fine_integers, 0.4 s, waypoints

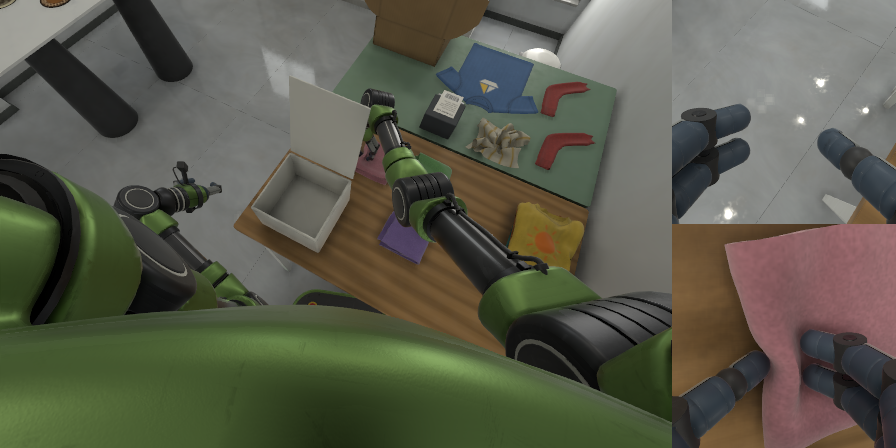R 672 -7 23, -8 -24 -97, -32 -91 25, 18, tips 0 -17 146, 12 18 146, -12 18 146. L 409 458 135, 63 27 -73, 22 -96 -17, 40, tips 0 29 146, 12 -28 146, -12 -28 147. Base. Camera 88 10 821, 35 5 -93, 15 -99 0
67191,-660,2336,28468,-4893,-570,1823,0,-1712,14566,1152,1822,14645,-1151,1821,14642,40904,45808,13452,-27105,-2151,-10170,4018,0,2922,14561,1152,-2819,14633,-1152,-2793,14659,0,0,0

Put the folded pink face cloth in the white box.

66908,-1344,2310,28134,-4769,-641,0,0,-891,14609,1152,1015,14691,-1152,1002,14687,40916,45786,13459,-27096,-2146,-10168,4005,0,2879,14556,1152,-2780,14626,-1151,-2754,14653,8,3,-1
